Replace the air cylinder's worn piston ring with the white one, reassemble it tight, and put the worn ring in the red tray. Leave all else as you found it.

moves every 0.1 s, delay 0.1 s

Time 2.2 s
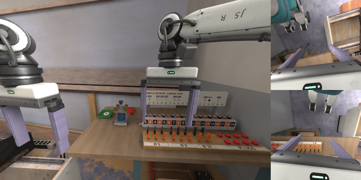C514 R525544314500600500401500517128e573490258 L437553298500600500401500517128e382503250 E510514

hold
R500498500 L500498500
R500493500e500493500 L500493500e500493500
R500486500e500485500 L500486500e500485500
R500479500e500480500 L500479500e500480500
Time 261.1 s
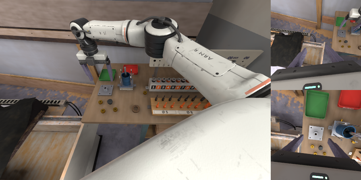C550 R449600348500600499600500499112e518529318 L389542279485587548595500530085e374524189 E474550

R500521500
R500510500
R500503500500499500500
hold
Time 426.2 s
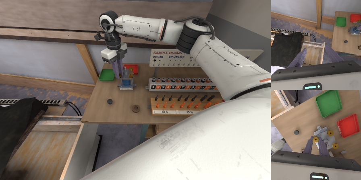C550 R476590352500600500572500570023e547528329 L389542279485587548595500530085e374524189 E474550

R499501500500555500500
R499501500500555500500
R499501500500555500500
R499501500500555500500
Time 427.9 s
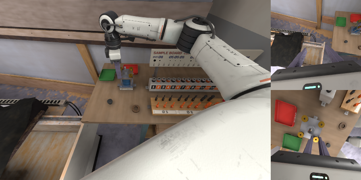C550 R476591352500600500518500402023e547527328 L389542279485587548595500530085e374524189 E474550

hold
hold
hold
R500500500500496500500
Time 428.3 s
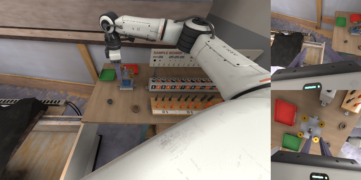C550 R476591352500600500518500402034e547527328 L389542279485587548595500530085e374524189 E474550

R500500500500477500500
R500500500500457500500
R500499500500447500500
R500499500500445500500
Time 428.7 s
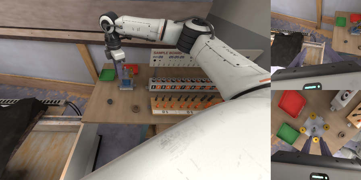C550 R476591352500600500566500425034e547528328 L389542279485587548595500530085e374524189 E474550

R500500500500444500500
R500500500500445500500
R500500500500445501500e502497500
R500500500500445501500
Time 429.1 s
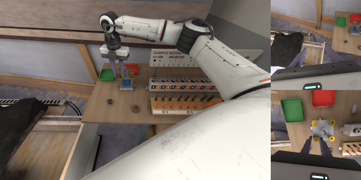C550 R476591351500600500600500499034e547528328 L389542279485587548595500530085e374524189 E474550

R500499500500445500500
R500500500500445500500
R500500500500445500500
R500500500501445500500
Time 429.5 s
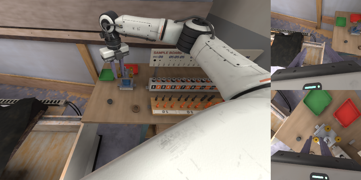C550 R476591352500600500568500573034e547528328 L389542279485587548595500530085e374524189 E474550

R500500500500444500500
R500500500500444500500
R500500500500445500500
R500500500500445500500
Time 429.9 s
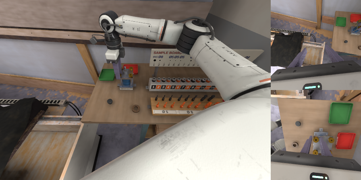C550 R476590351500600500490500600034e547528329 L389542279485587548595500530085e374524189 E474550

R500500500500445500500
R500500500500445500500
R500500500500445500500
R500500500500445500500
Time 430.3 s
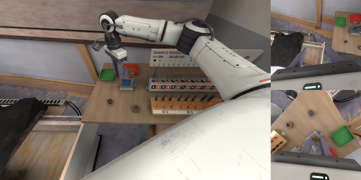C550 R476590352500600500420500560034e548529329 L389542279485587548595500530085e374524189 E474550

R500500500500445500500
R500500500500445500500
R500500500500445500500
R500499500500445500500
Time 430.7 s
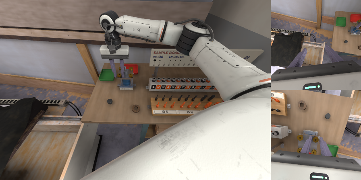C550 R476590352499600500402499481034e548530329 L389542279485587548595500530085e374524189 E474550

R500499500500445500500
R500500500500448500500
R500500500501468500500
R500500500501489500500
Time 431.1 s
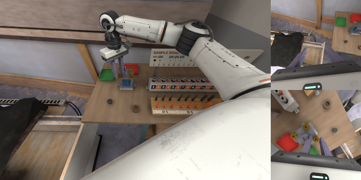C550 R476590351499600500436499423034e548530329 L389542279485587548595500530085e374524189 E474550

hold
hold
R500500500500500500466
hold
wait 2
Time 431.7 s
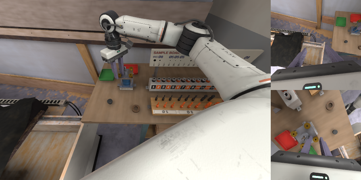C550 R476590352499600500438500422024e548530329 L389542279485587548595500530085e374524189 E474550

hold
hold
R499500500499504500500
R499500500499523500500
R499500500500544500500e499497500
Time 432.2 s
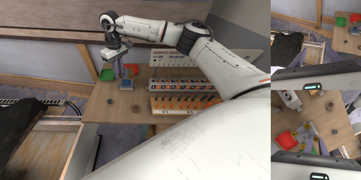C550 R476590352500600500432500426023e547530329 L389542279485587548595500530085e374524189 E474550

R500500500500554500500
R500500500500555500500
R499501500500555500500
R499501500500555500500
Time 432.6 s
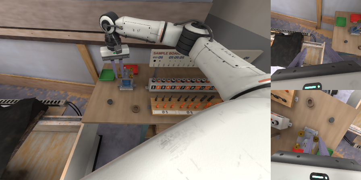C550 R476591352500600500400500496023e547530329 L389543279485587548595500530085e374524188 E474550

R499501500500555500500
R499501500500555500500
R499501500500556500500
R499501500500556500500e502497499
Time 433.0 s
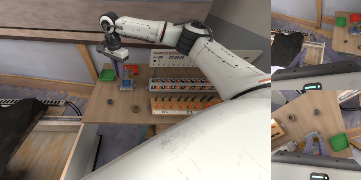C550 R476591352500600500430500572023e547530329 L389543279485587548595500530085e374524188 E474550

R499501500500555501500
R499501500500555501500
R499501500500555501500
R499501500500555501500
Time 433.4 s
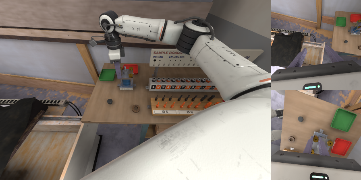C550 R476590352500600500506500600023e547528329 L389542279485587548595500530085e374524189 E474550

R499501500500555500500
R499501500500556500500
R499501500500556501500
R499501500500556501500
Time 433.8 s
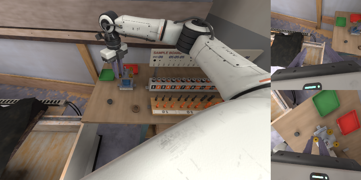C550 R476591352500600500577500563023e547528329 L389542279485587548595500530085e374524189 E474550

R500501500500557500500
R500502500500558500500
R499501500500558500500
R499501500500557500500
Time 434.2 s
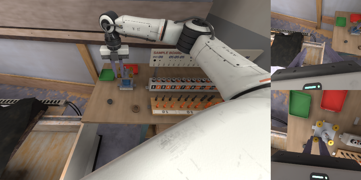C550 R476591352500600500599500485025e547528329 L389542279485587548595500530085e374524189 E474550

R499501500500557500500e502496499
R500501500500557501500
R500501501500558501500
R500501501499553500500
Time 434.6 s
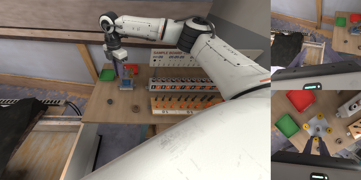C550 R476591352499600500555501417025e548527329 L389542279485587548595500530085e374524189 E474550

R500501500499533500500
R500501500500513500500
hold
hold
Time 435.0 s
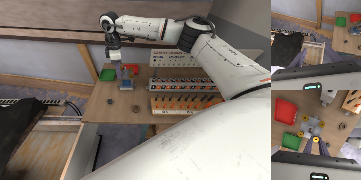C550 R476591352499600500519500402024e548527328 L389542279485587548595500530085e374524189 E474550

R501500500500502500512
hold
hold
hold
hold
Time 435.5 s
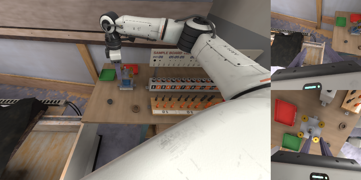C550 R476591352499600500518500402036e548527328 L389542279485587548595500530085e374524189 E474550

hold
R499491500
R500482500500498500500
R502479500500492500500
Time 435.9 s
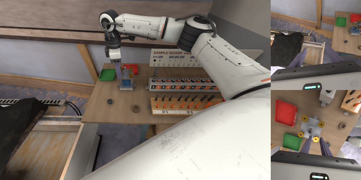C550 R476587352499600500519500402036e548525328 L389542279485587548595500530085e374524189 E474550

R504481500500483500500
R507488500500469500500
R510496500500457499500
R511499500500450500500
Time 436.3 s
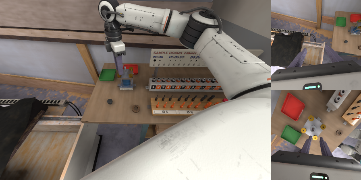C550 R479582352500600500559500419036e550523328 L389542279485587548595500530085e374524189 E474550

R512500500500448500500
R512500500500447500500
R512499500500447500500
R512499500500447500500
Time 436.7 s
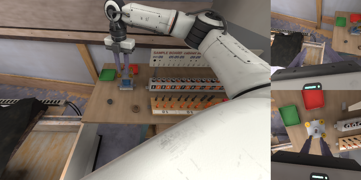C550 R484582352500600500599500486036e555524329 L389542279485587548595499530085e374524189 E474550

R512500500500447500500
R512500499500447500500
R512499499500448500500
R511499500500449500500
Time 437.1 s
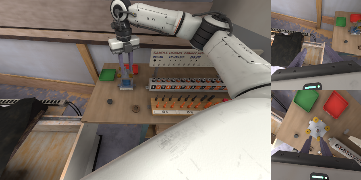C550 R489581351500600500579500561036e560526329 L389542279485587548595499530085e374524189 E474550

R510500500500453500500e511498499
R508503500500465500500
R505506500500478500500
R502512500500489500500
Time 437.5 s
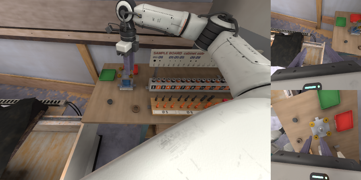C550 R493583351500600500537500593036e564526329 L389542279485587548595500530085e374524189 E474550

R500515500
R500515500
R500513500
R500509500
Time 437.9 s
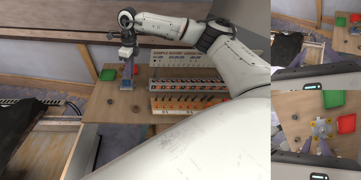C550 R493589352500600500534500594036e564529329 L389543279485587548595500530085e374524188 E474550

R500507500
R500504500
hold
hold
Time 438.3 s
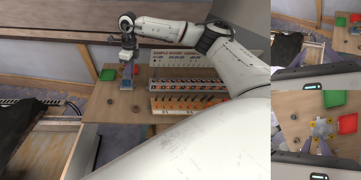C550 R493591352500600500534500594036e565530329 L389542279485587548595500530085e374524189 E474550

R500500500500500500464
hold
hold
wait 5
R500501500500504500500
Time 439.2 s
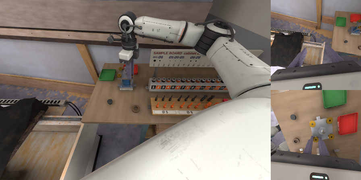C550 R493591352500600500534500594023e565530329 L389542279485587548595500530085e374524189 E474550

R500501500500523500500
R500501500500544500500
R500501500500554500500
R500501499500556500500
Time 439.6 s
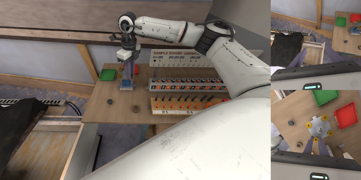C550 R493591352500600500571500571023e565530329 L389542279485587548595500530085e374524189 E474550

R500501499500556500500
R500501499500557500500
R499501500499558500500
R499501501500558500500e498496500
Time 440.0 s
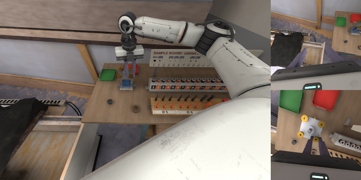C550 R493591351500600500600500496025e565530329 L389542279485587548595500530085e374524189 E474550

R500501500500557500500
R500500500500556500500
R500500501500557500500
R500500500500554500500
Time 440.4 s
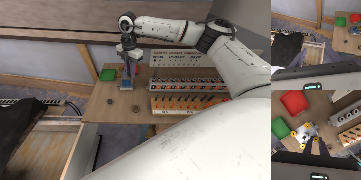C550 R493591352500600500564500423025e565529329 L389542279485587548595500530085e374524189 E474550

R500500500500534500500
hold
R500500500500503500500
hold
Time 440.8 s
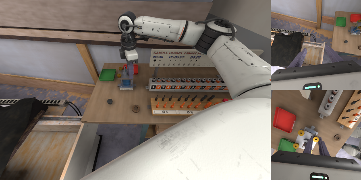C550 R493591352500600500529500404023e565529329 L389542279485587548595500530085e374524189 E474550

hold
R500500500500502500513
hold
hold
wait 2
